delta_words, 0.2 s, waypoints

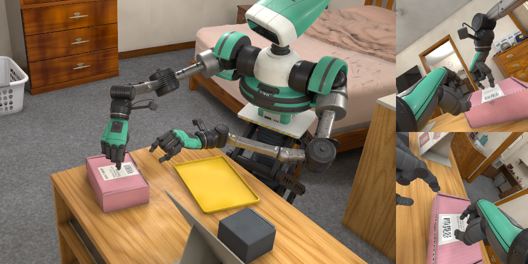R -193 798 1195, -1 100 0, -8 0 -100, 17, tips 15 25 124, 15 69 125, 6 44 74, -10 41 66, -22 39 59. L -74 762 1198, -74 57 -35, 45 81 38, 30, tips 15 -16 124, 15 -78 125, 6 -44 74, -10 -41 66, -22 -39 60. Base. Camera 1717, 3 49 87, 100 -7 0

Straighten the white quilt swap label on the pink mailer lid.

R right 4 down 6 away 3 tipaway 0t500501500i500500500m500500500r500500499l500500500 L right 7 up 4 near 9 tipaway 0 open 9t500506500i500495500m500499499r500500500l500500500 B500500500
